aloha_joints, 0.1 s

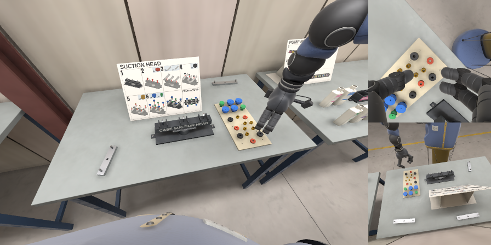R joints 136 47 -129 135 -68 19 18, 550 -268 143, 0 -1 -100, -89 46 0, 51, tips 0 -44 171, 15 30 160, -15 30 160. Torso joints 614. Base. Camera 132 6 577, 65 11 -75, 16 -99 0
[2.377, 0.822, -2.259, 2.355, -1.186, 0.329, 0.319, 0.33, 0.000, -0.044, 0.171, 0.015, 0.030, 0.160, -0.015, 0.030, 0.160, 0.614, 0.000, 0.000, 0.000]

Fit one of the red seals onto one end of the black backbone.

[2.284, 0.844, -2.230, 2.366, -1.196, 0.241, 0.184, 0.24, 0.000, -0.032, 0.159, 0.015, 0.026, 0.160, -0.015, 0.025, 0.160, 0.613, 0.000, 0.000, 0.000]
